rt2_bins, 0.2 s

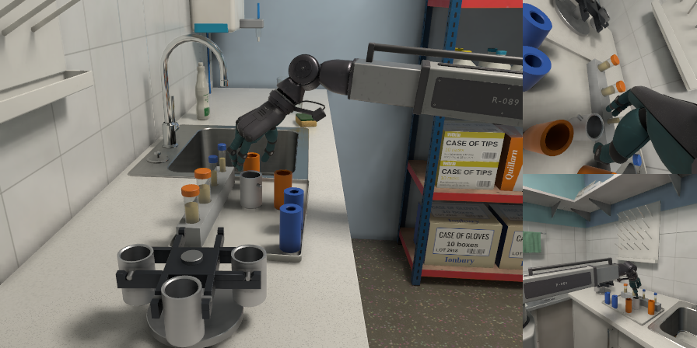R 734 -151 117, 19 -27 -94, 81 59 0, 60, tips 15 10 122, 24 85 123, 7 85 123, -8 31 78, -18 32 70. Base. Camera 691 819 465, 2 -93 -37, -100 -2 0

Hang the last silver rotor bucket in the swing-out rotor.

0 128 129 127 128 128 128 90 128 128 128 128 128 128 128 128 128 128 128 128 128 128 128 128 128 128
